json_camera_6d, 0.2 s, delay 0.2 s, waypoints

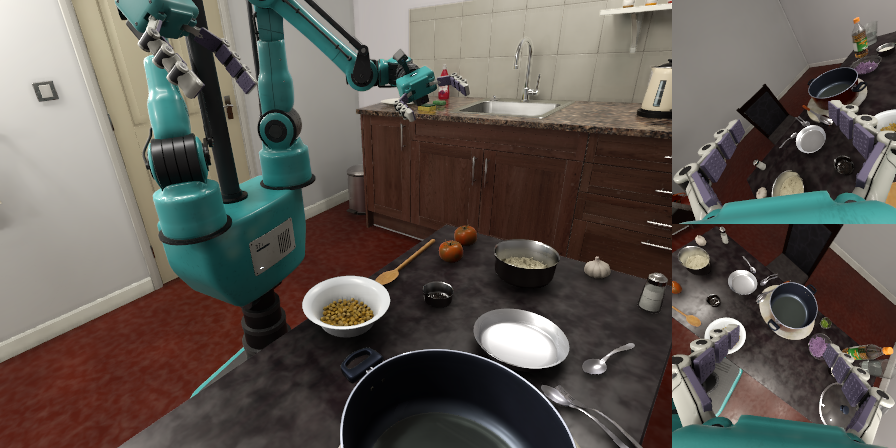R -141 -174 515, 63 77 6, -31 33 -89, 116. L 224 -260 853, 21 58 -78, -91 42 7, 116. Camera 1354, -8 -90 -42
{"right": {"position": [-0.141, -0.174, 0.515], "rotation": [0.706, -0.543, -0.454, -0.314, 0.334, -0.889], "gripper": 0.116}, "left": {"position": [0.224, -0.260, 0.853], "rotation": [-0.369, -0.696, -0.616, -0.905, 0.419, 0.069], "gripper": 0.116}}

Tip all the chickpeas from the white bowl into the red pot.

{"right": {"position": [-0.137, -0.132, 0.535], "rotation": [0.706, -0.544, -0.454, -0.315, 0.333, -0.889], "gripper": 0.116}, "left": {"position": [0.228, -0.218, 0.873], "rotation": [-0.370, -0.695, -0.616, -0.905, 0.420, 0.069], "gripper": 0.116}}
